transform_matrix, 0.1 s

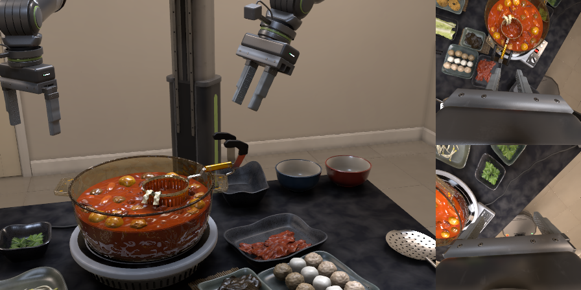R 601 112 227, 0 0 -100, 0 -100 0, 110. L 408 490 281, 43 -21 -88, -30 -95 8, 34. Camera 1238 960 546, -79 -51 -35, -54 84 -1
right matrix: 1.000 -0.001 -0.003 0.601 -0.001 -1.000 -0.002 0.112 -0.003 0.002 -1.000 0.227; gripper: 0.110
left matrix: 0.848 -0.304 0.435 0.408 -0.232 -0.949 -0.212 0.490 0.477 0.079 -0.875 0.281; gripper: 0.034

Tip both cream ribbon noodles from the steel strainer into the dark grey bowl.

right matrix: 1.000 -0.001 -0.001 0.601 -0.001 -1.000 -0.001 0.112 -0.001 0.001 -1.000 0.227
left matrix: 0.752 -0.388 0.533 0.411 -0.270 -0.919 -0.288 0.496 0.602 0.073 -0.795 0.277
